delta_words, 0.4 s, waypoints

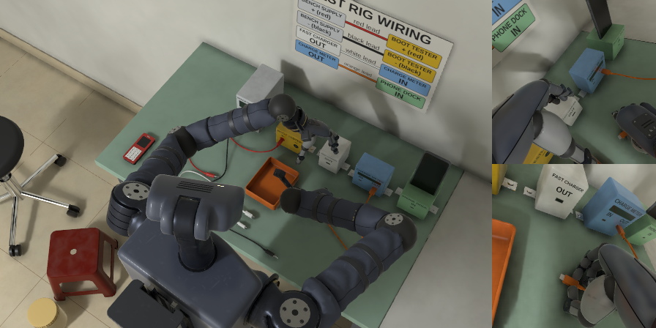R 162 1574 774, -1 100 3, 87 0 49, 2, tips 17 34 107, 18 59 108, 6 43 74, -10 40 66, -21 39 60. L 157 1411 864, 0 96 -28, -92 -11 -38, 96, tips 15 12 123, 21 -106 124, 4 -106 125, -13 -107 122, -28 -104 102. Base. Camera 1569, -3 86 51, 100 3 0

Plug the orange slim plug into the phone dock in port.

R left 1 down 2 near 1 tipleft 1 close 2t501504497i501496497m500500497r500500496l501500497 L right 0 tipaway 0 B500500500
